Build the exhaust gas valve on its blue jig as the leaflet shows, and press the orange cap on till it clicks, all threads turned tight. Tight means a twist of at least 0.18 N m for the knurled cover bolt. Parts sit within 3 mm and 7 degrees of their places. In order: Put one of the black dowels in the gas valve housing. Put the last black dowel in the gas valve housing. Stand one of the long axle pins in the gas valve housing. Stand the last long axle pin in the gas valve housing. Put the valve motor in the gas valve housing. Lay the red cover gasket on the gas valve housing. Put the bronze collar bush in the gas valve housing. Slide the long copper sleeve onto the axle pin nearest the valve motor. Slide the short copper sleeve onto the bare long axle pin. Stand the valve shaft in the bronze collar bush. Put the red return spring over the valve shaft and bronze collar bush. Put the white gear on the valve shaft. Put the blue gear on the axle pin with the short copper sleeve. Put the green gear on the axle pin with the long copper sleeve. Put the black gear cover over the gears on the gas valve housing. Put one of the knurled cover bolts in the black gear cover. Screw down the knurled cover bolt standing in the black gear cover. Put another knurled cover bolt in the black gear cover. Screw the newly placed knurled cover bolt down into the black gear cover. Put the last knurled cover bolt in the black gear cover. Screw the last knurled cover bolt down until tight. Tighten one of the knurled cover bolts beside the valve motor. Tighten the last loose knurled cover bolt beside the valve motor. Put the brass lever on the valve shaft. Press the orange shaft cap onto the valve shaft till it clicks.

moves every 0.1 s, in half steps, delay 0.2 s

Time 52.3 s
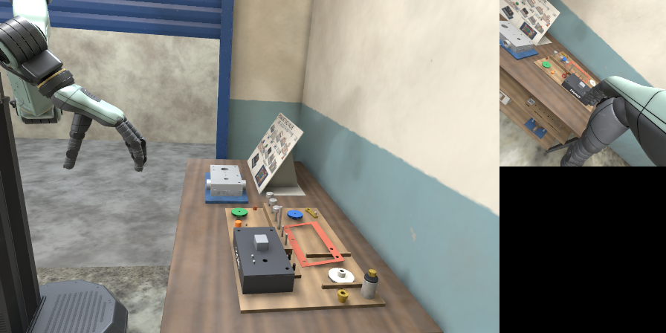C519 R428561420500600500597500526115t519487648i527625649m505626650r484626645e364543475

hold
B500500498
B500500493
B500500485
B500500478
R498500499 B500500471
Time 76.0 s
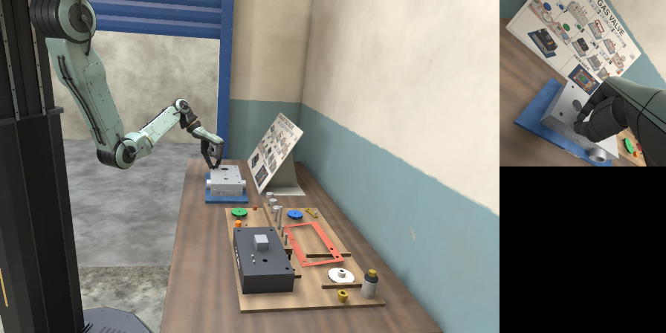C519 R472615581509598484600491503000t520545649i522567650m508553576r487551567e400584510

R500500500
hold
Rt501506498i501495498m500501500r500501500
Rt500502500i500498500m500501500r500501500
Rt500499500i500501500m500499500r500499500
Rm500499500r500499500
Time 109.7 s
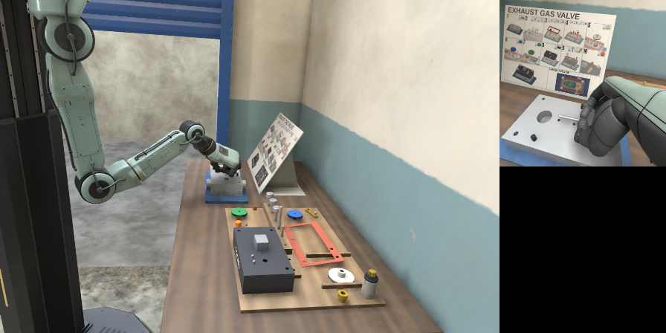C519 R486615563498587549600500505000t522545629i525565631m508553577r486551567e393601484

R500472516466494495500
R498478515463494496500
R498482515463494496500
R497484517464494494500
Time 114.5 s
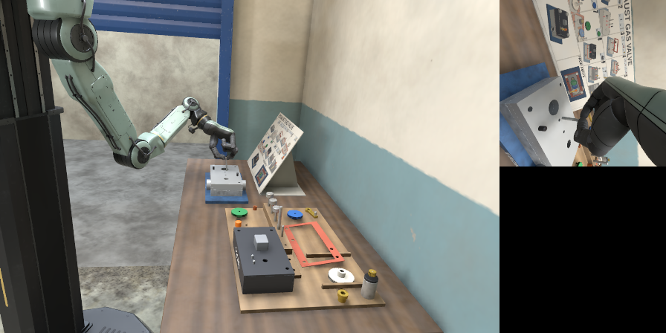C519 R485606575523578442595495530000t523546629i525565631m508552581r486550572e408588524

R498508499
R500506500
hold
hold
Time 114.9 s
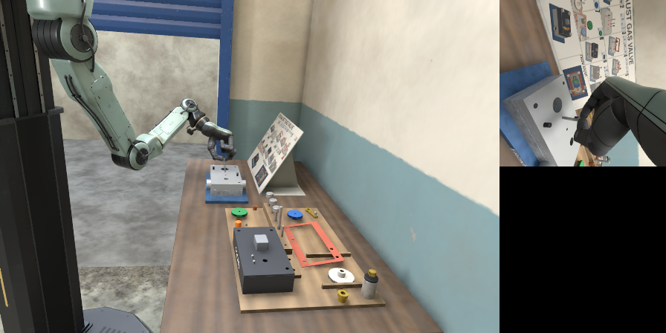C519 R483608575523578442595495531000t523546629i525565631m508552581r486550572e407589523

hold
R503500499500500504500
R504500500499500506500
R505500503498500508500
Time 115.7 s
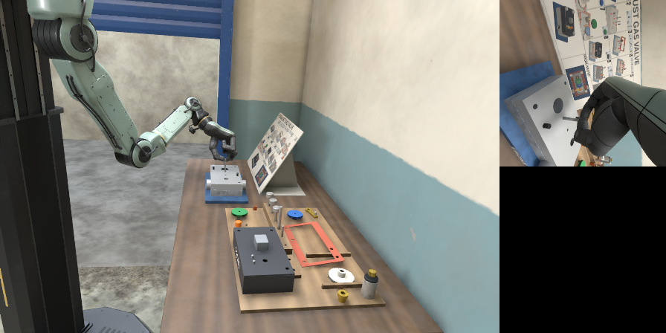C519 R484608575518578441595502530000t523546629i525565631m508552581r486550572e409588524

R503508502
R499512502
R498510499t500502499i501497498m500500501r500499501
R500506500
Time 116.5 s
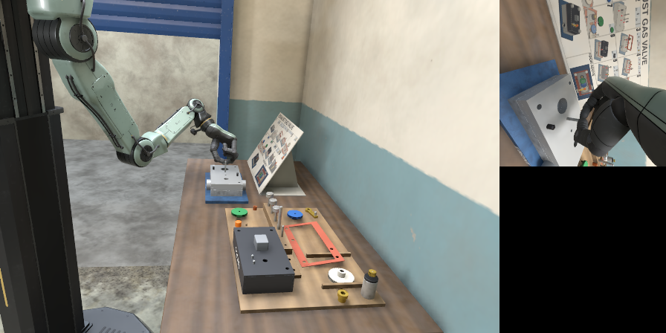C519 R485611575515579440595505530000t523546629i525565631m508552582r486549573e410587525

Rt501500500i500499500
Rt500499500i500501500
hold
Rt500498500i500502500
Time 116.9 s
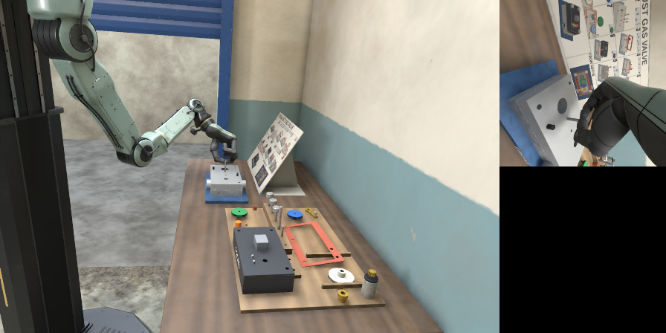C519 R485611575515579440595505530000t523545629i525565631m508552582r486549573e410587525

Rt499496500i499506500m500500504r500499503
Rt499493500i498508500m500500506r500499505
R500498500t499492500i498509500m500500506r500499505
R500488500t500495500m500500503
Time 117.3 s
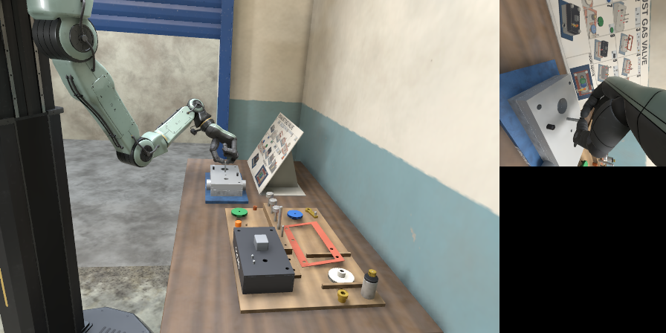C519 R485611575515579440595505530000t523542629i525570631m508552584r487549575e410587525

R500480500m500500502r500500502
R500476500
R500478500
R499486497499500502500
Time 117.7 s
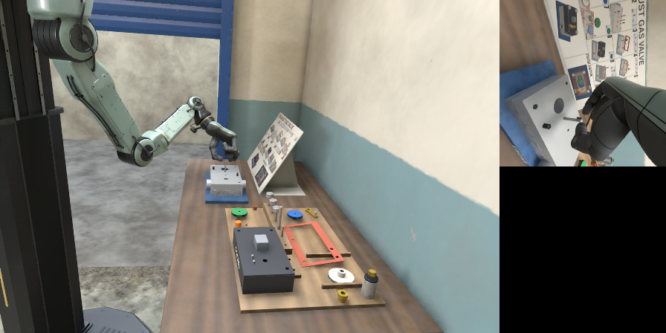C519 R485608575515579440595505531009t522536629i523577631m508552589r487548579e410587526

R499496497
R500500500
hold
hold
Rt500497504i499505506
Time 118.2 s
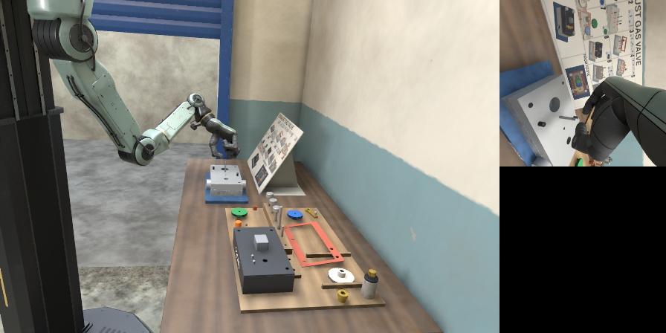C519 R485605575514579440595506531010t522536629i523577631m508552589r487548579e411586526

Rt500484515i497519516
Rt501466519i496536517
Rt501460513i498536510
Rt499470503i500526500
Rt497485498
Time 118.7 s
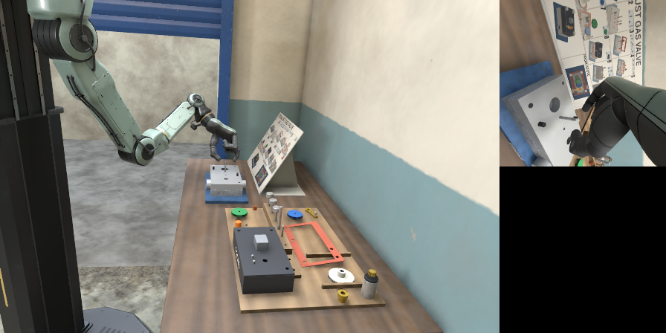C519 R485605575514579440595506531038t523518645i520599648m508552589r487548579e411586526

Rt496494499
Ri500504499
hold
hold
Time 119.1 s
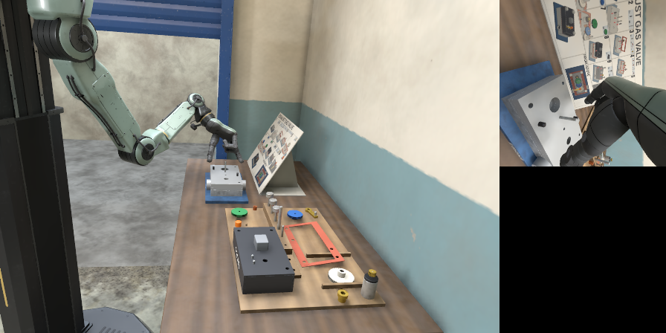C519 R485605575514579440595506531079t520488648i520620650m508552589r487548579e411586526

hold
R509488480504506500500t500506502i500498501
R520478456507514499500t500510501i500495501
R535480425512522500500t500512501i500492501
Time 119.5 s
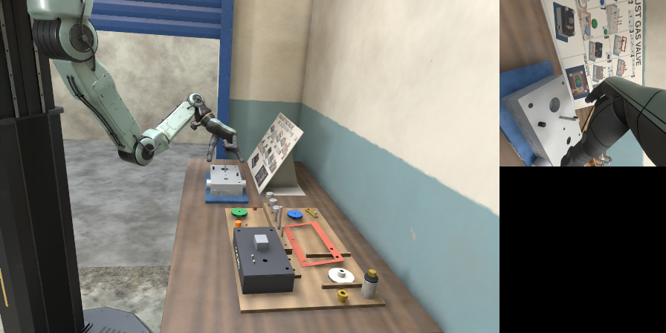C519 R485605575514579440595506531082t519487647i520624649m508552589r487548579e411586526

R546484402516528500500t500512500i500491500
R550486390518532501500t500511500i500490500
R549490388519532499500t500511500i500490500
R550490386518532496500t500510500i500490500
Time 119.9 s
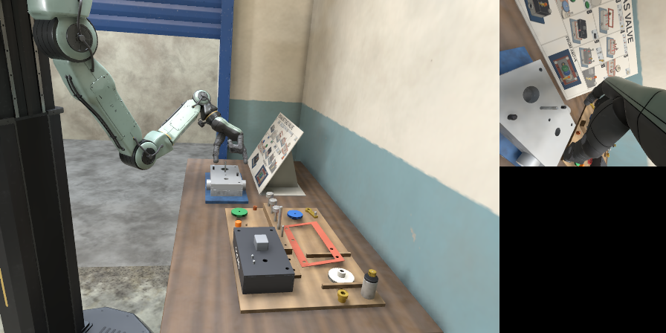C519 R491601561506584446599503516063t519501649i520614650m508552589r487548579e414588520

R550492386518534496500t500511500i500490500
R550490386517534494500t500510500i500490500
R550490386516532493500t500509500i499490500
R547492387516532493500t500509500i500489500
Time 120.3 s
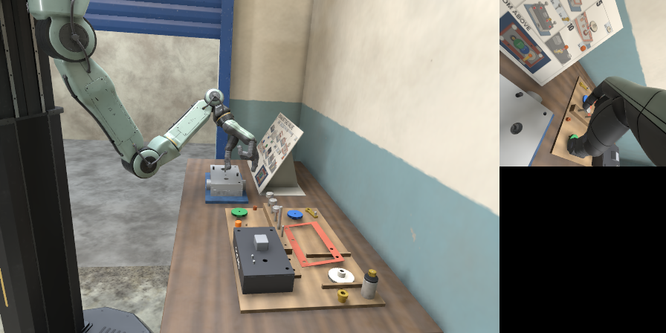C519 R501600536495591459600502492043t519514649i520601650m508552589r487548579e420591509

R547492387517532491500t500509500i500489500
R547492387516532488500t500509500i501489500
R546496388514532487500t500510500i501489500
R546500388514532487500t500501499i500497499
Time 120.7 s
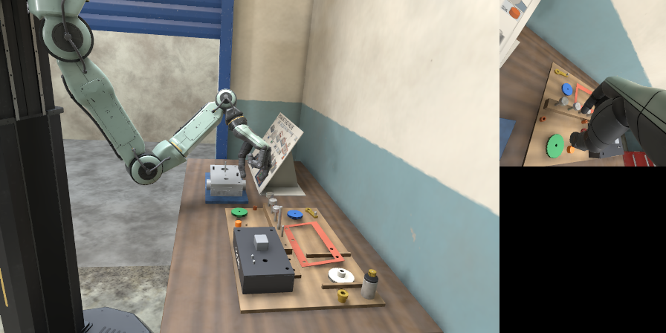C519 R512598512492596474595499467025t519526649i520588650m508552589r487548579e425591499

R547506387514532487500t501505499i501494499m500500498r500501498
R546514388512530486500t500501500i500498500m499500500r500500501
R543524394511528485500t500502501i500498501r500500501
R538538407508526486500t500499500i500501500m500500501
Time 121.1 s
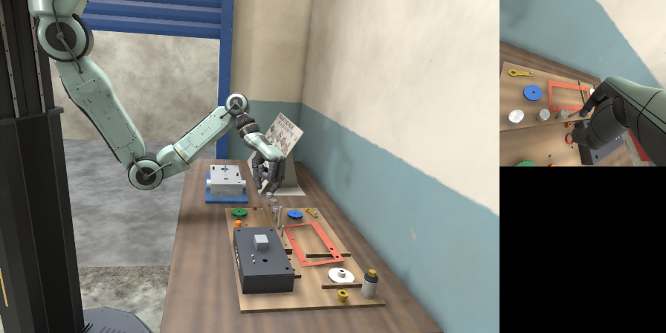C519 R522598487496599487583497445013t519533648i521579649m508552589r487548579e429591489

R529552427505522487500t500505499i500495499m500500499r500500499
R519552458503512490500t500502500i500499500m500501501r500500499
R508544482500504496500t500502500i500499500m500501500
R502526497t501505499i501496499m500500498r500500498
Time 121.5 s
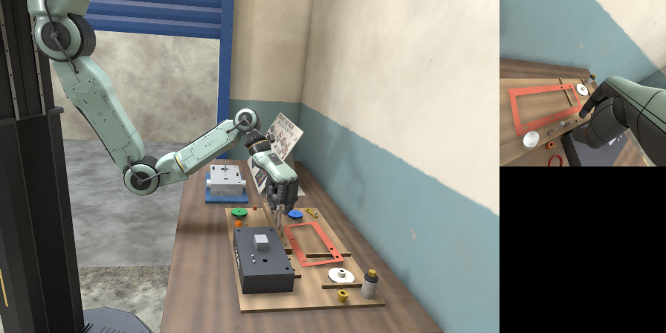C519 R530606467503600495571494429010t520535648i521576650m508552589r487548580e429592482

Rt500499500i500501500m500500501r500500501
Rm500500501
Rt499497501i499503501
R502502501
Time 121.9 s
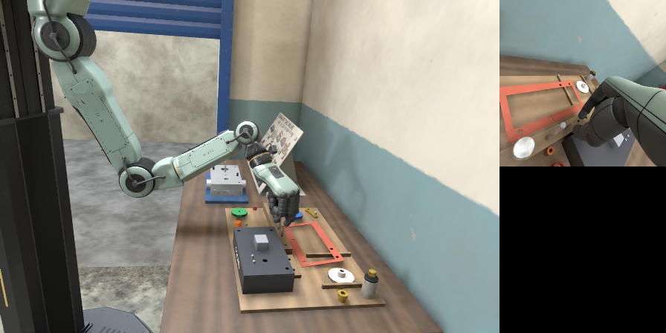C519 R532612464505600495569493428004t520539648i522573649m508552588r487548578e427593481

R508516507
R512528511
R509530509500502500500
R504522505
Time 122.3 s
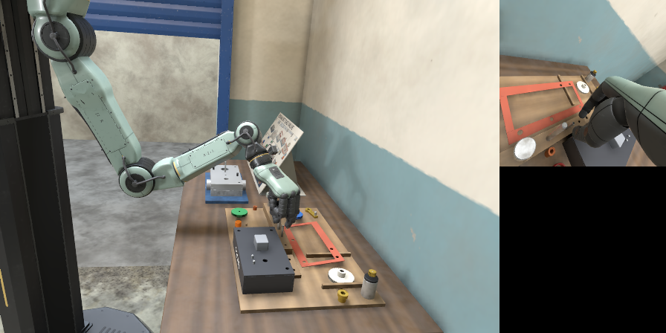C519 R532614465505600495569493428009t519536649i521576650m508553589r487548580e427593481

R500510500
hold
hold
hold
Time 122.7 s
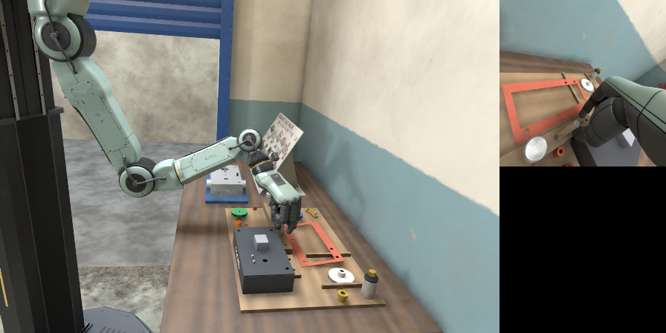C519 R534618466505600495568493427009t519536649i521576650m508553589r487548580e426593481

Rt500503500i500498500
Rt500506500i500495500
Rt500506500i500495500
Rt500505500i501494500
Rt500505500i501494500
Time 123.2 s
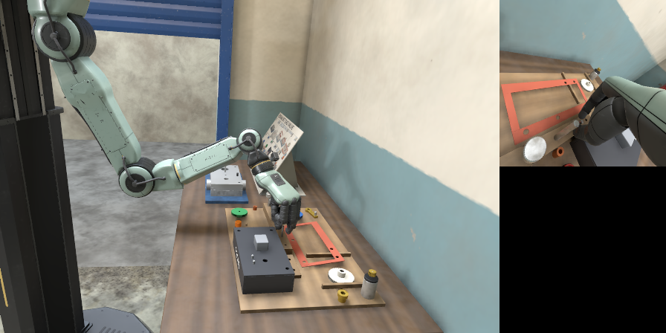C519 R534618466505600495568493427004t519540649i521573650m508553589r487548580e426593481

Rt500505500i501494500
Rt500505500i501494500
Rt500502499i500497499
Rt501506497i501494497m500500498r500500498
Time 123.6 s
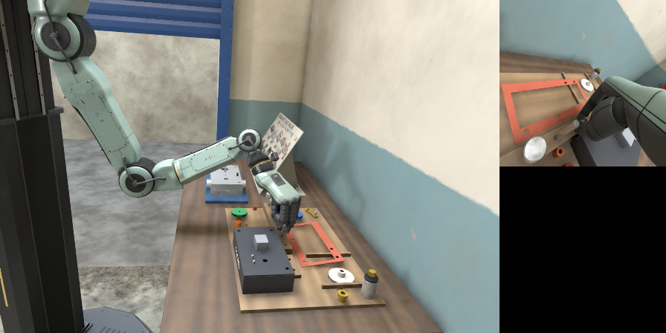C519 R534618466505600495568493427000t519545649i522567651m508553589r487548580e426593481

R500502500t501508497i501492497m500500496r500500496
R500498500
R500482500m500500496r500500496
R500466500m500500496r500500497
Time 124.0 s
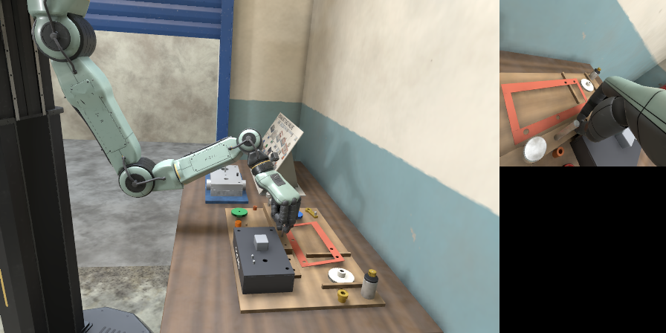C519 R534618466505600495568493427000t519546648i522566650m508553586r487548577e426593481

R500456500m500500496r500500497
R499448502m500500496r500501497
R496428507500498500500
R492408514500494500500m500500497r500501497
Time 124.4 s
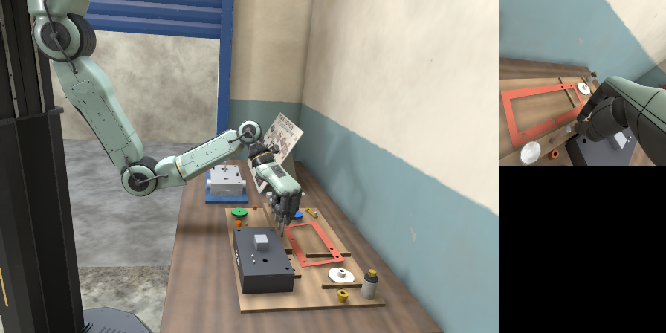C519 R534611466505600495568493427000t519546649i522566650m508553582r487549573e428592481

R482402536500490500500m500500497r500501497
R471410560499486502500
R461430582499480502500m500501498r500501498
R454452595501474503500
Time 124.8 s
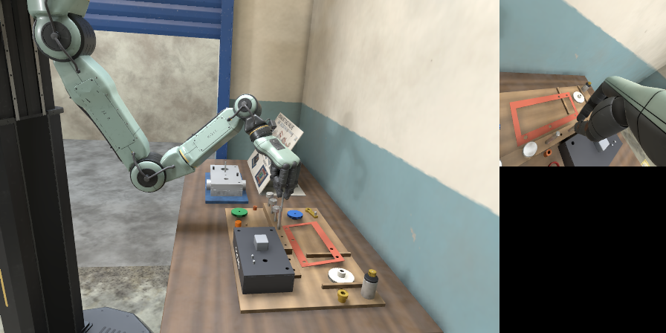C519 R531591472506600495572492431000t519546649i522566650m508553578r486550569e434589483

R449472604501472503500
R447488608501472503500
R447502608501472503500
R447512608502472501500
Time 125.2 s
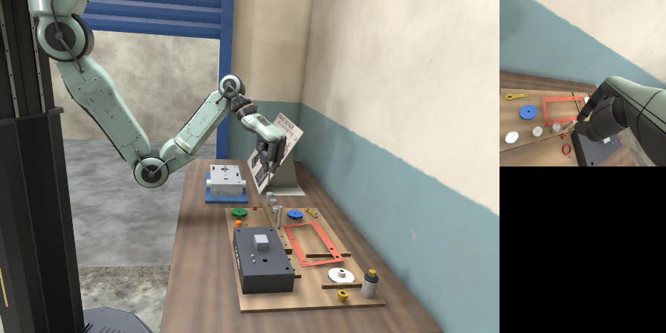C519 R521582493507600496584492446000t519546649i522566650m508554576r486551568e433589490

R447518608502472501500
R447522608502472501500
R449522609500472500500
R449524609502472501500
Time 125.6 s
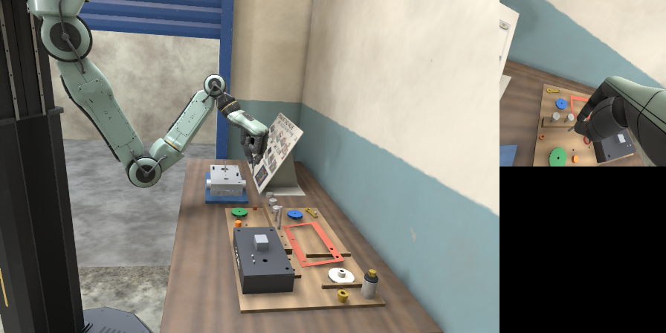C519 R509584516507600497593492465000t519546649i522566650m508554576r486551568e424592497

R448524606502472501500
R449526604502472501500
R448526606502472501500
R449530604502472501500
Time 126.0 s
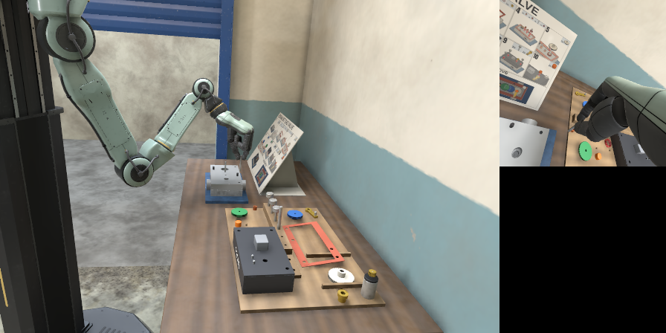C519 R498589540508600499599492485000t519546649i522566650m508554576r486551568e416594502

R454536595502474501500
R462542580502478501500
R475542553502486501500
R485538526502492501500
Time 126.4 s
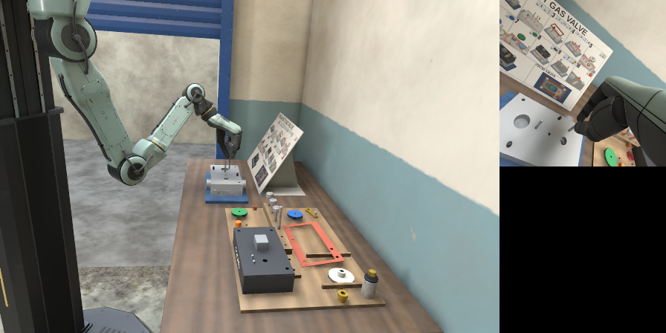C519 R488596562508600500600492505000t519546649i522566650m508554576r486551568e410595505

R495522509
hold
hold
R497504501500500496500
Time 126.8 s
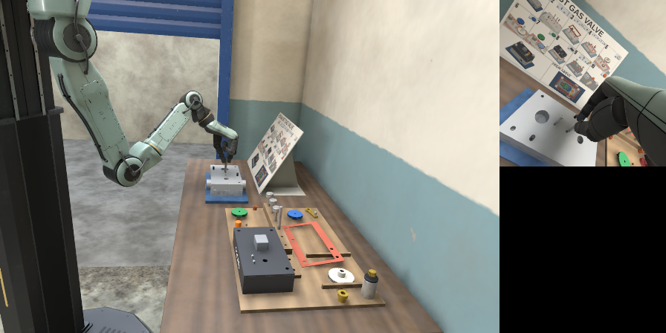C519 R485603567507600501599493510000t519546649i522566650m508554576r486551568e406596504

R496508503499500493500
R496508503
R497510501499500497500
R500510500
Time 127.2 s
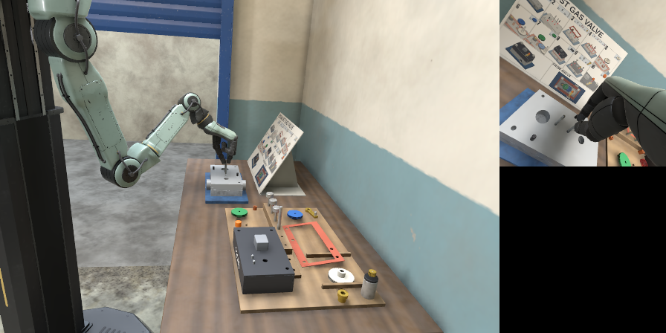C519 R485604567510599500599490510000t519546649i522566650m508554576r486551568e405597503

R500508500
R500506500
hold
hold
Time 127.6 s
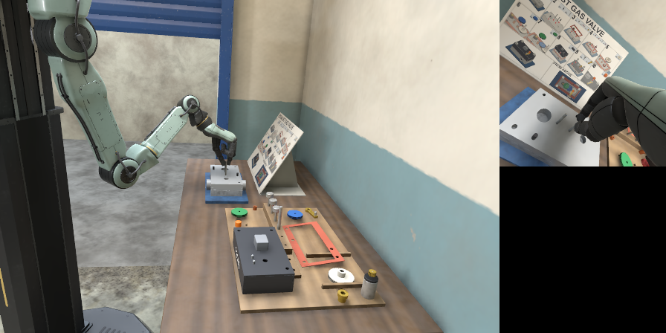C519 R485606567511599500599489510000t519546649i522566650m508554576r486551568e404597502

hold
R500504500
R500510500
R500512500
R500508500
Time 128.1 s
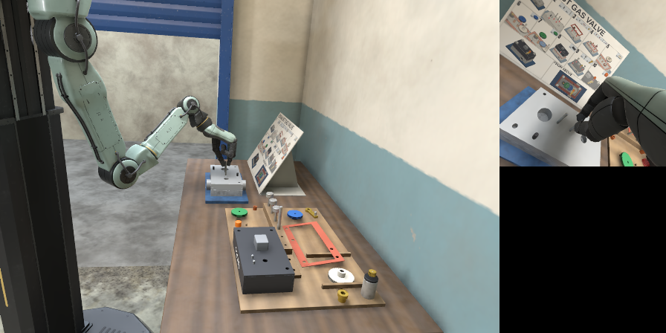C519 R485607567511599500599489510000t519546649i522566650m508554576r486551568e404597502

hold
hold
Rt502507498r500501500
hold
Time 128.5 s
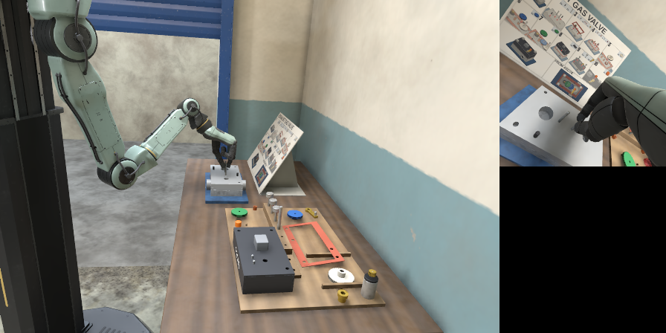C519 R485608568511599500599489510000t519546649i522566650m508554576r486551568e403597501

Rt502506499i501494498
Rt500502499i500498499
Rt499500500i500501500r500499500
Rt500499500
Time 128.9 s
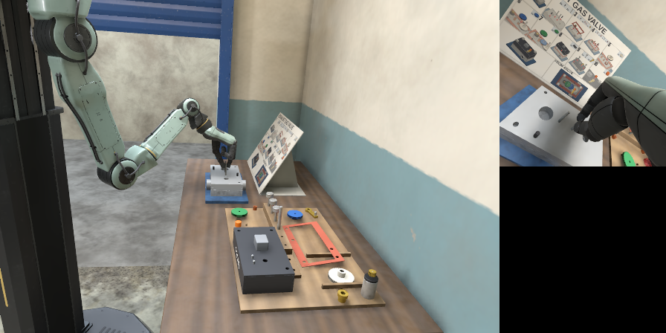C519 R485608568511599500599489510000t520546649i522566650m508554576r486552568e403597501

Rt500499500i500501500
Rt500499500i500501500
Rt500497500i499503500
Rt500494500i499507500m500499503r500499503
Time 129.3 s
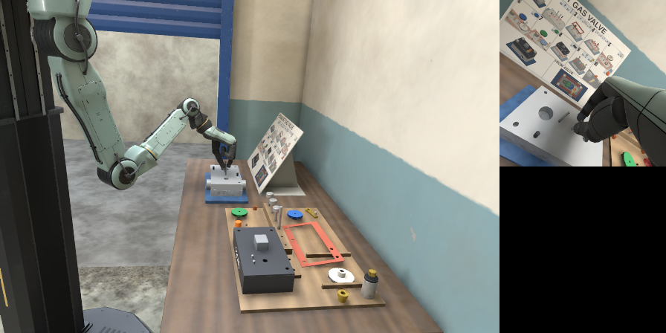C519 R485608568511599500599489510000t519544649i522568651m508554576r486551568e403597501

Rt500496500i499506500m500498505r500499506
R500490500m500497506r500497508
R500480500i500501500m500500507r500499507
R500476500r500499505
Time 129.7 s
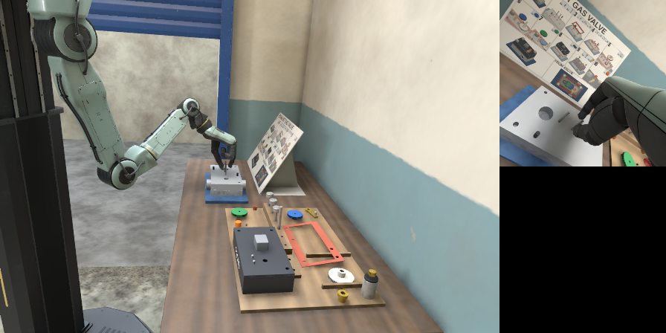C519 R485608567511599500599489510005t519539649i521574650m508552580r487550572e403597501

R498478499t500499500m500501505r500500503
Rr500500502
R500496500m500500503
hold
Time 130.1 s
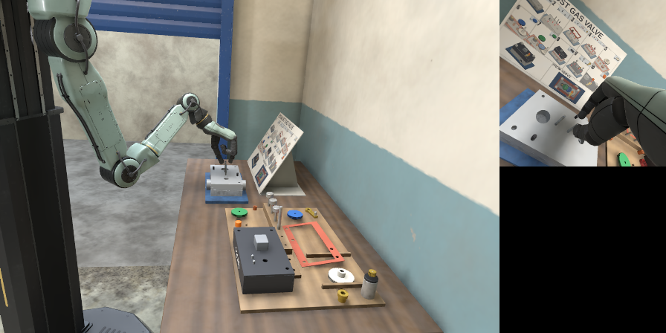C519 R485603567511599500599489510005t519539649i521574650m508552587r487548579e404597503

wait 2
Rt500495501i500507501m499500505
Rt500480503i499524503m499502523
Rt500464502i505539502m498526549
Rt501461498i508533499m497565551
Rt501469495i509526495m501560531
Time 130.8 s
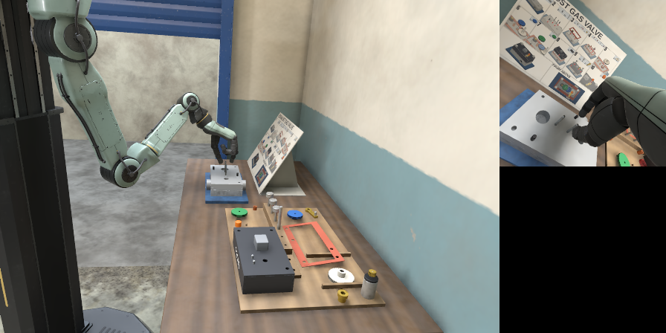C519 R485603567511599500599489510018t519531650i521584652m507552599r487548579e405597503

Rm503538508
Rt500492498m503518500
hold
Rm500506500
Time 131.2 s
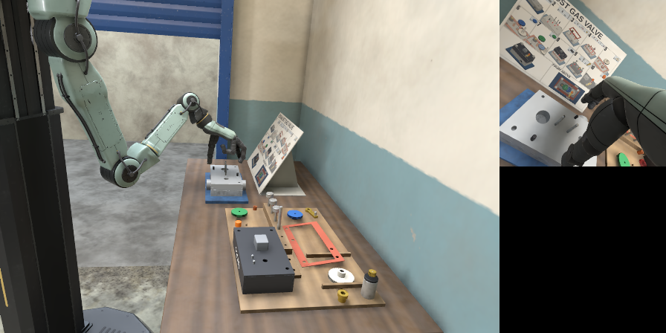C519 R485603567511599500599489510109t520489648i529619651m507615650r487548579e405597503

hold
hold
R513488480500502500500t500508501i501500499m500496500
R527480456500504500500t500512501i501497499m500493500
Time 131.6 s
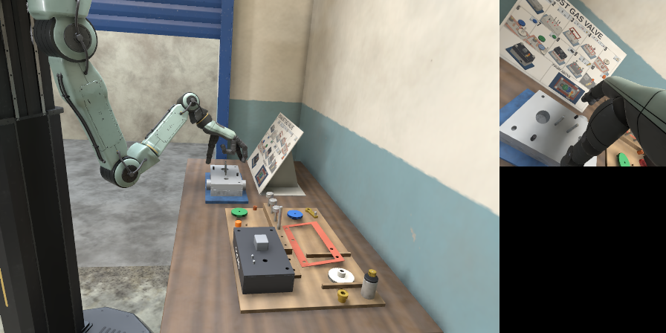C519 R485603567511599500599489510115t520487647i530620651m508625650r487548579e405597503

R545482427502506501500t500513501i501494499m500490500
R560488405501508503500t500511500i500494498m500490500
R566492395499508502500t500511500i500493499m500489500
R566494395499508502500t500511500i500492500m500489500
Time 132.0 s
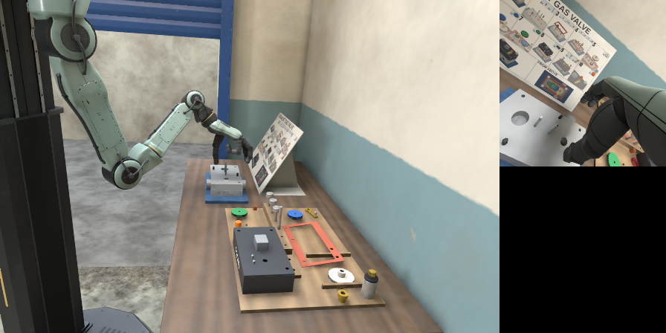C519 R492600556511599501599489506096t520500649i531614650m508616650r487548580e407597501

R566496395500508500500t500511500i500490500m500489500
R567494393498508499500t500511500i500490500m500490500
R565494392497510501500t500510500i500489500m500490500
R567496393500510500500t500508500i500489500m500489500
